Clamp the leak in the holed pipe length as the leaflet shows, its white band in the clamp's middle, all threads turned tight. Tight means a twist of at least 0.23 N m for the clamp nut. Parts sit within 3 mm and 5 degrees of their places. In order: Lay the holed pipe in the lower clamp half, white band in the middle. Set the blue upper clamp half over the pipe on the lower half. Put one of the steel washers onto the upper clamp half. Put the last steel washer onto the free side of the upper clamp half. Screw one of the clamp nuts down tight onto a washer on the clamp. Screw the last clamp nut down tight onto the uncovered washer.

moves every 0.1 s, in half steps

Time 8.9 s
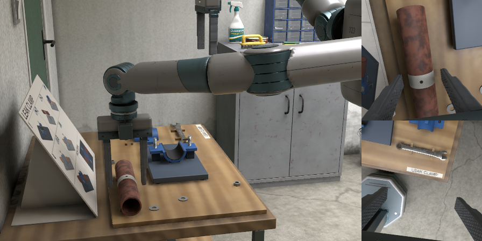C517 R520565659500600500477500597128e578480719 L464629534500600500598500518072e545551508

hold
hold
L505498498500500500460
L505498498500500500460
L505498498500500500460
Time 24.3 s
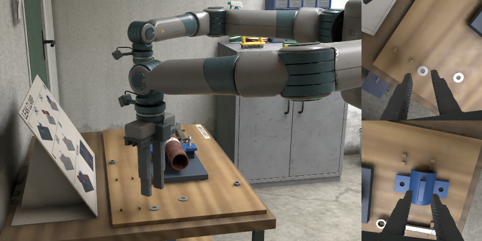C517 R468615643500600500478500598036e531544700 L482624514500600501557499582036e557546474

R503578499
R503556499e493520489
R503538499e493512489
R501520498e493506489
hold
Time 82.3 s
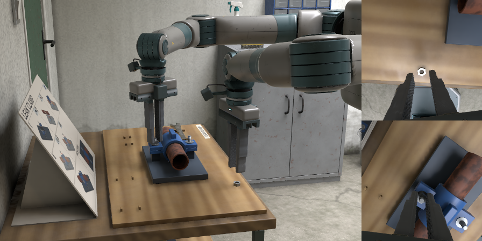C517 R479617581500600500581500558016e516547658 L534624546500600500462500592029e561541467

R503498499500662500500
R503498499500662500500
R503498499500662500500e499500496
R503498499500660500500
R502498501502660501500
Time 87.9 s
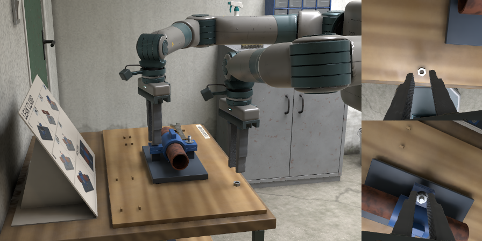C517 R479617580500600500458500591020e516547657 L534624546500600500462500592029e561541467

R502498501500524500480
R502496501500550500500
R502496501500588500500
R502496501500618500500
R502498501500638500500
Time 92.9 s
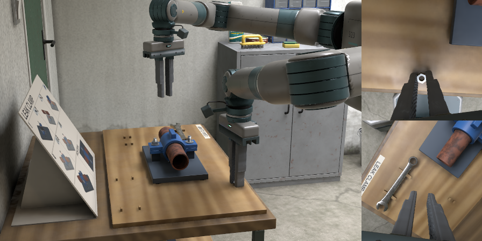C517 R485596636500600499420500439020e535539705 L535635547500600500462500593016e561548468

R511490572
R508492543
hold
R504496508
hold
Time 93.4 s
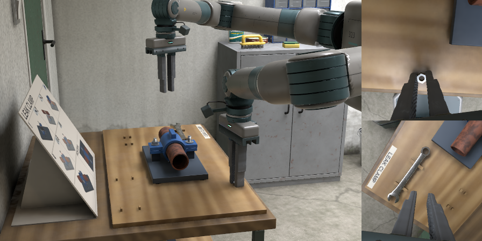C517 R487595645500600500420500439020e539539711 L535635547500600500462500593016e561548468

hold
hold
L503478499
L503456499500496500500
L503432499500484500500
L502416501500472500500e503444497
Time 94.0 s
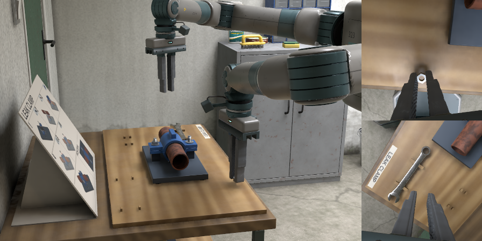C517 R486595645500600500420500439020e539539711 L534630546500600500460500592016e561546467

L499406504500460500500e502438501
L495398509500452500500
L487400519500448500500
L479406531500448500500
L467420546500448500500
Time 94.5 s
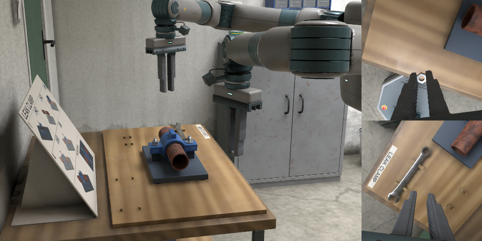C517 R487595645500600500420500439020e539539711 L533613549500600500435500576016e561534469

L456434561500448500500
L448454571500446500500
L442470577500446500500
L438482582500446500500
L438490582500448500500
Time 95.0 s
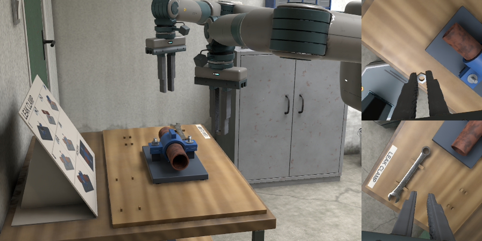C517 R486595645500600500420500439020e539539711 L523604562500600499413501549016e554528483

L437496584502448501500
L438502582501448503500
L438508582501448503500
L441516579499448502500
L449526569499452502500
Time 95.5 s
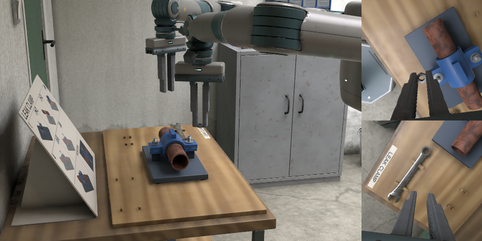C517 R486595645500600500420500439020e539539711 L510604577501600500402501517016e548529501

L460534556499458502500
L472540537501470503500
L485540520
L495530509
hold
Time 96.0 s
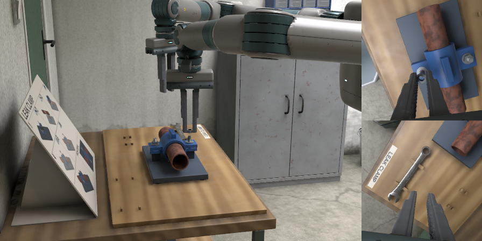C517 R486595645500600500420500439020e539539711 L504612585500600500400500498016e545534511

hold
hold
hold
L503504499
L503510499
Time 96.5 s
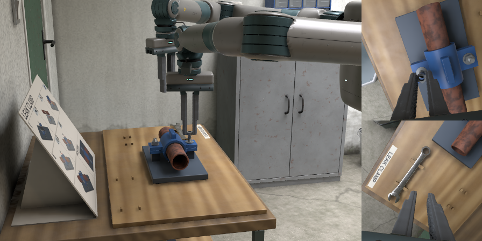C517 R487595645500600500420500439020e539539711 L504613585500600500400500498016e545534511

L503518499
L503520499
L503520499
L503516499
L503510499
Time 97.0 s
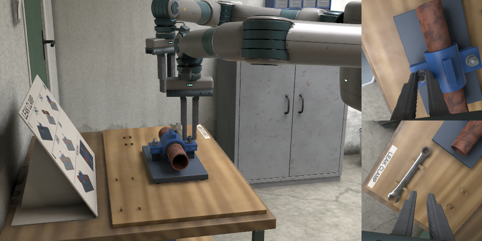C517 R486595645500600500420500439020e539539711 L504616585500600500400500498016e545536511

hold
L503504499
hold
hold
L503504499500546500500
L503502499500592500500
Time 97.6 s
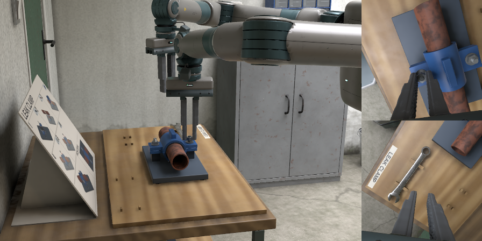C517 R487595645500600500420500439020e539539711 L504616585500600500400500506016e545537511

L503502499500632500500
L503502499500650500500
L503502499500658500500
L503502499499660502500
L503502499499662502500
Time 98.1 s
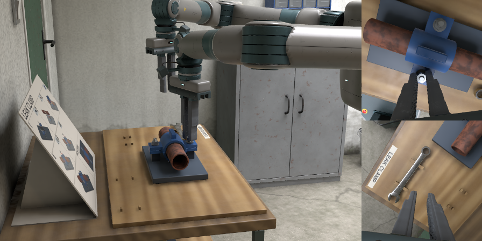C517 R487595645500600500420500439020e539539711 L505617585500600500439500580016e545539511

L503502499499662502500
L503502499500662500500
L501502498500662500500
L501502498500662500500
L501502498502662501500
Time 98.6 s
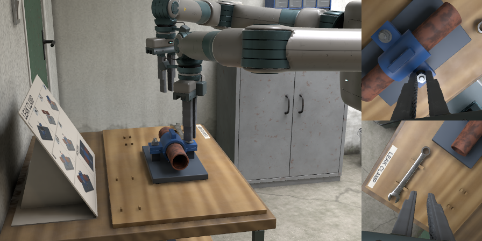C517 R487595645500600500420500439020e539539711 L505617585500600500548500588016e545541510

L500502500502662501500
L500502500500662500500
L502502501500662500500
L502502501502660501500
L502502501502660501500
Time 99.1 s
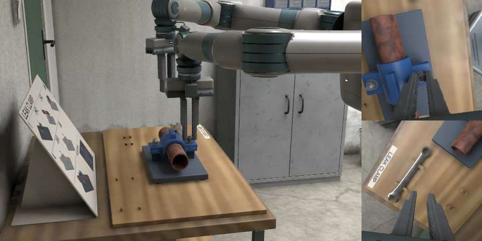C517 R487595645500600500420500439020e539539711 L504617585500600500599500514016e545542510

L502502501502662501500
L502502501500662500500
L502502501500662500500
L502502501500662500500
L502502501502662501500
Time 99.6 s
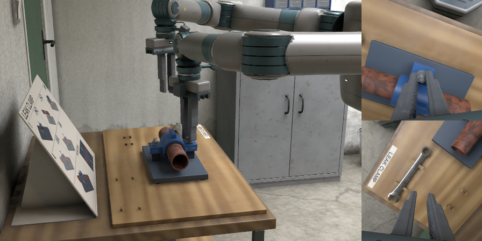C517 R487595645500600500420500439020e539539711 L504617585500600500554499416016e544543510

L502502501502662501500
L502502501502662501500
L502502501500662500500
L502502501500654500500
L503502499500616500500
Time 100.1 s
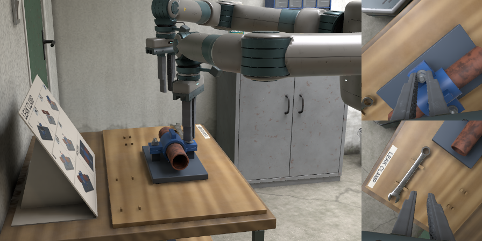C517 R487595645500600500420500439020e539539711 L504617585500600500456500410016e544544510

hold
L503502499
hold
hold
hold
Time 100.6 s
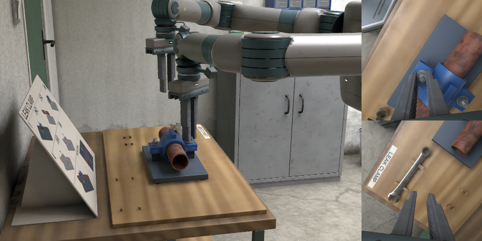C517 R487595645500600500420500439020e539539711 L504617585500600499438500421016e544544510

L503492499502490501510
L503486499502472501504
L501484496499432502500e499486504
L503486499500394500500e501484504
L504490499500364500500
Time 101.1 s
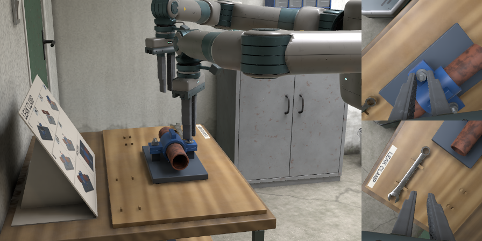C517 R486595645500600500420500439020e539539711 L504615585500600500469500405020e544543510

L504496499500348500500
L503496499500342500500
L501498498500340500500
L503498499500338500500
L503498499500338500500
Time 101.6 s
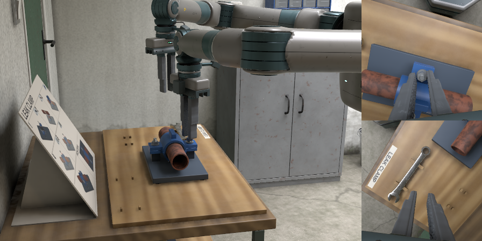C517 R486595645500600500420500439020e539539711 L504615585500600500565500424020e545541510

L503498499502338501500
L503498499502338501500
L503498499502338501500
L503498499500340500500
L503498499501340498500
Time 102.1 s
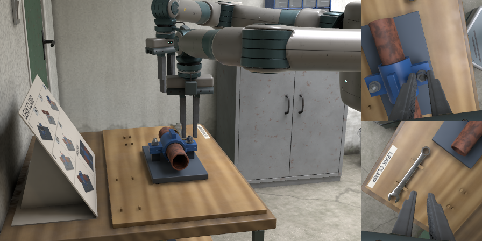C517 R486595645500600500420500439020e539539711 L504615585500600500598500518020e545540510

L503498499500340500500
L503498499500338500500
L503498497500338500500
L503498499500338500500e501488504
L503498499500338500500
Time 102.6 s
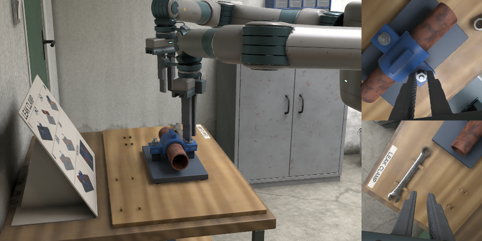C517 R486595645500600500420500439020e539539711 L504615585500600500534500594020e545539510

L503496499500338500500
L503498499500338500500
L503498499500340500500
L503498499500340500500
L503498499500340500500
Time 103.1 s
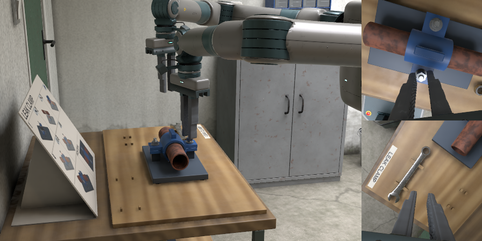C517 R486595645500600500420500439020e539539711 L504615585500600500435500576020e545536511

L503498499500344500500
L503504499500374500500
L503510499500410500500
L503510497500448500500
hold
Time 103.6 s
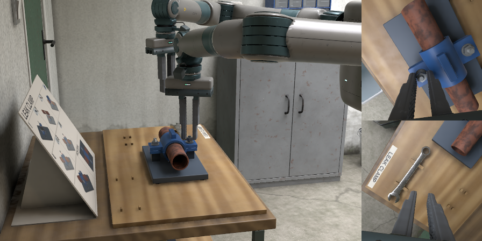C517 R486595645500600500420500439020e539539711 L504616585500600500402500518020e545535511

hold
L503500499
hold
hold
L503498499500522500480
L503498499500550500500
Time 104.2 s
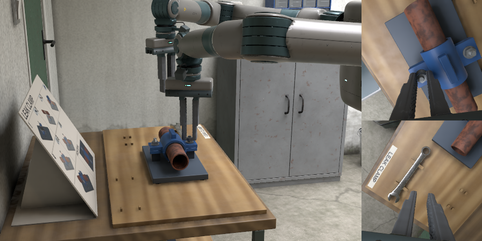C517 R486595645500600500420500439020e539539711 L504617585500600500401500516016e545535511

L503498499500590500500
L501498498500622500500
L501498498502644501500
L501498498502654501500
L501498498501658503500
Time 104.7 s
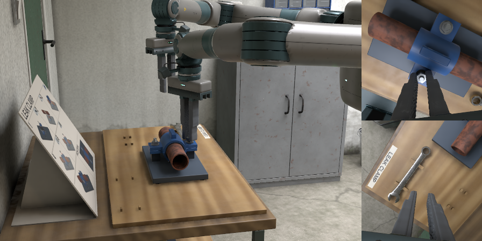C517 R487595645500600500420500439020e539539711 L504617585501600500438501578016e545537511

L501498498501660503500
L501498498501662503500
L500498500501662503500
L500498500502662501500
L500498500502662501500
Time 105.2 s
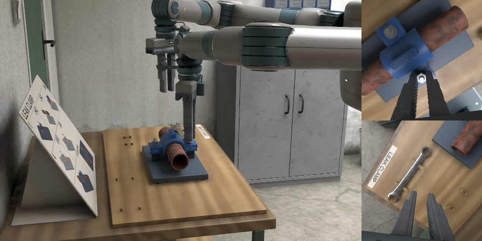C517 R487595645500600500420500439020e539539711 L505617585500600500537500593016e545540510

L500498500502662501500
L502498501502662501500
L502498501502660501500
L502498501502660501500
L502498501502662501500
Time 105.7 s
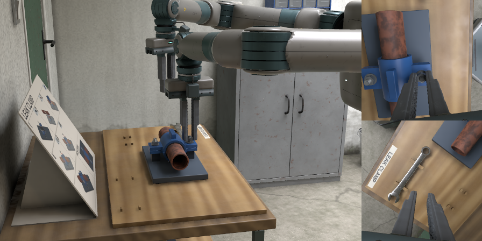C517 R486595645500600500420500439020e539539711 L504617585500600500597500525016e545542510

L502498501502662501500
L502498501502662501500
L502498501502662501500e498506506
L502498501502662501500
L502498501502662501500
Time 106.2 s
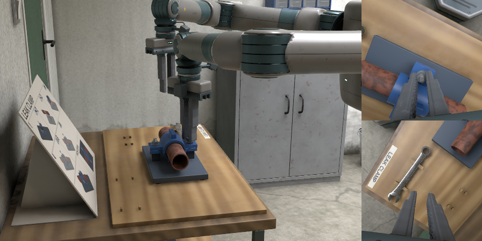C517 R486595645500600500420500439020e539539711 L504617585500600500562500422016e544543510

L502498501500660500500
L504498501500660500500
L504498499500662500500
L503498499502654501500
L503498499502616501500
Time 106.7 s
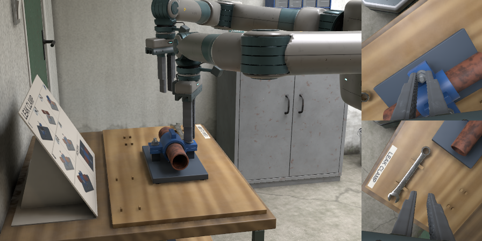C517 R486595645501600500420500439020e539539711 L504617585500600500464500407016e544543510

hold
hold
hold
L503498499500504500500
hold
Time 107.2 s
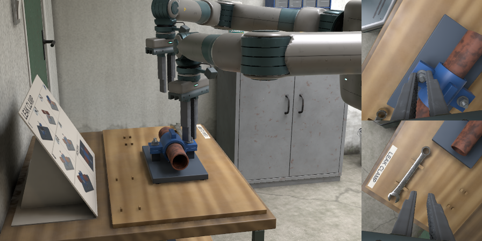C517 R487595645500600500420500439020e539539711 L504617585500600500438500422016e544544510

hold
L503492499500488500510
L503486499500472500504
L503484499500432500500
L501488496500392500500
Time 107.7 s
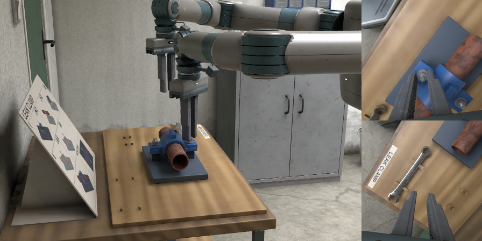C517 R487595645500600500420500439020e539539711 L504616585501600500447500415020e544543510

L503492499500362500500
L503496499500348500500
L503498499500342500500
L503498499500340500500e501490504
Re499498497 L503498499500338500500
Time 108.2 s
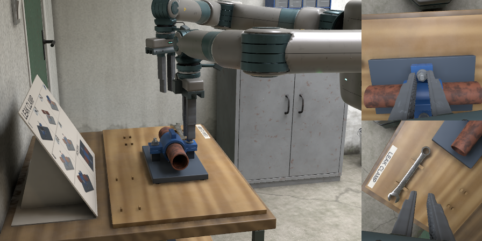C517 R487595645500600500420500439020e539539711 L504615585501600500538500408020e544542510

L503498499500338500500
L503496499500338500500
L503498499500340500500
L503498499500340500500
L503498499500340500500
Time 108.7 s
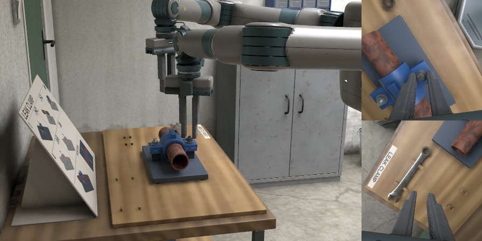C517 R487595645500600500420500439020e539538711 L504615585500600500599500487020e545539510

L503498499500338500500
L503498499500338500500
L503498499500338500500
L503498499500338500500
L503498499500338500500
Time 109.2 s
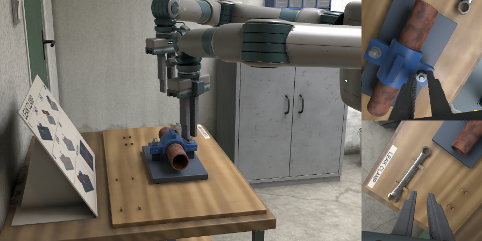C517 R486595645500600500420500439020e539538711 L504615585501600500561500579020e545538511

L503496499499340502500
L503496499499340502500
L503498499500340500500
L503498499500338500500
L503498497500338500500
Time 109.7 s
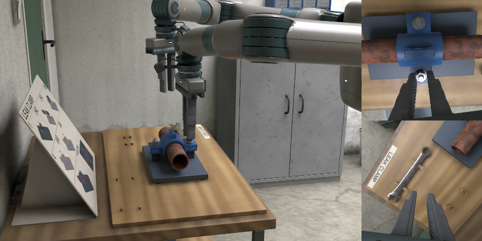C517 R487595645500600500420500439020e539538711 L504615585500600500462500593020e545535511

L503498499500338500500
L503498499500344500500
L503504499500374500500
L503508499500410500500
L503510499500448500500
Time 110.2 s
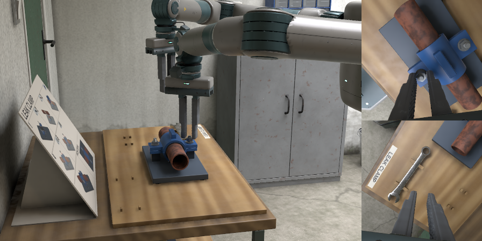C517 R487595645500600500420500439020e539538711 L504616585500600500403500526020e545533512

hold
hold
hold
hold
hold
L503500497500524500480
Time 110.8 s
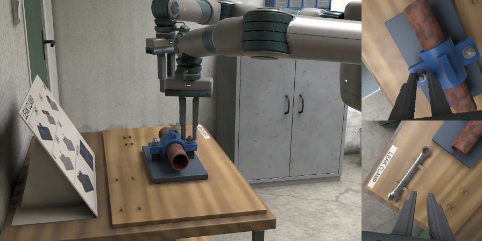C517 R487595645500600500420500439020e539538711 L504617585500600500401500515020e545533512

L503500497500550500500
L503500499500590500500
L503500499500622500500
L503500499502644501500
L501500498502656501500
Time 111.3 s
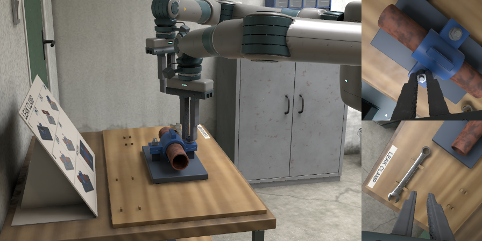C517 R487595645500600500420500439020e539538711 L504617585500600499423500564016e545535511

L501500498502660501500
L501500498500662500500
L501500498502662501500
L500500500502662501500
L500500500502662501500
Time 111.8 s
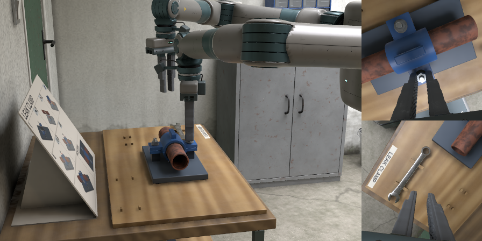C517 R487595645500600500420500439020e539538711 L504617585500600500516500599016e545538511

L500500500501662503500
L500500500501664503500
L502500501502664501500
L502500501502664501500
L502500501502662501500
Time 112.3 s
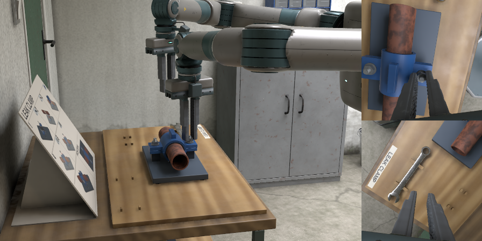C517 R486595645500600500420500439020e539538711 L504617585500600500593500536016e545540510

L502500501502662501500
L502500501502662501500e499506504
L502500501500662500500
L502500501500662500500
L502500501500662500500
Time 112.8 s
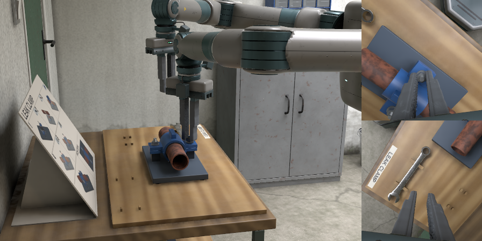C517 R487595645500600500420500439020e539538711 L504617585500600500578499437016e545541510

L502500501502662501500
L502500501502662501500
L503500499502664501500
L503500499500664500500
L503500499500656500500
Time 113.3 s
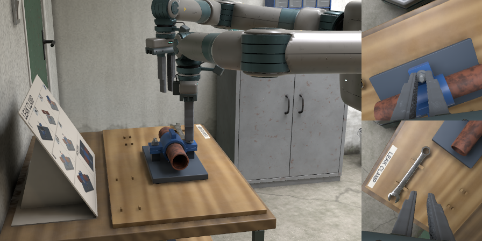C517 R487595645500600500420500439020e539538711 L504617585500600500484500401016e544543510

L503500499500616500500
hold
hold
hold
hold
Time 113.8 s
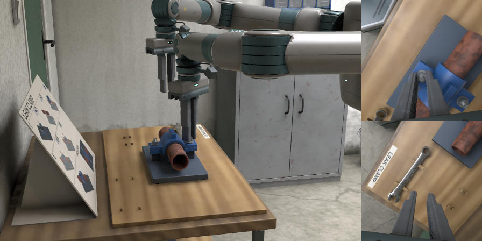C517 R487595645500600500420500439020e539538711 L504617585500600500439500421016e544543510

hold
L503492499500490500510
L503488499500472500504
L499488496499432502500
L501490496502392501500
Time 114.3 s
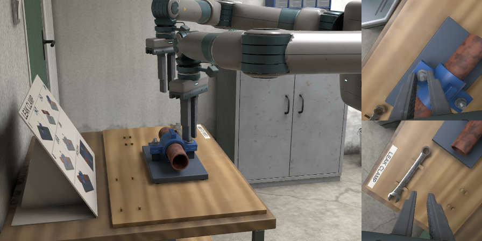C517 R486595645500600500420500439020e539538711 L504616585501600500447500415020e544543510

L503494499500362500500
L503496499500348500500
L503496499500342500500
L503498499500340500500e501488503
L503498499500338500500
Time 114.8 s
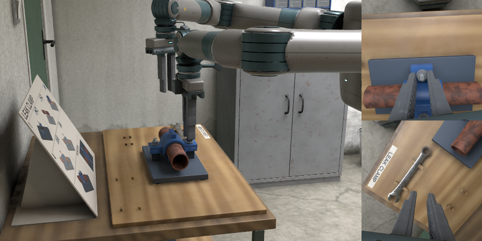C517 R486595645500600500420500439020e539538711 L504616585500600500538500408020e545541510

L503498499500338500500
L503496499500338500500
L503498499500340500500
L503498499502340501500
L503498499502340501500
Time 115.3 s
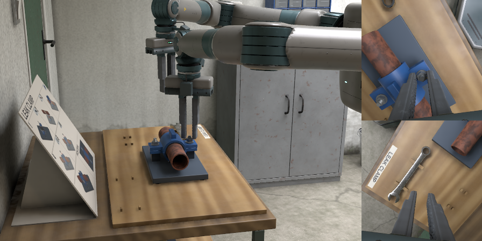C517 R486595645500600500420500439020e539539711 L504616585500600500599500487020e545539510

L503498499502338501500
L503498499500338500500
L503498499500338500500
L503498499500338500500
L503498499500338500500
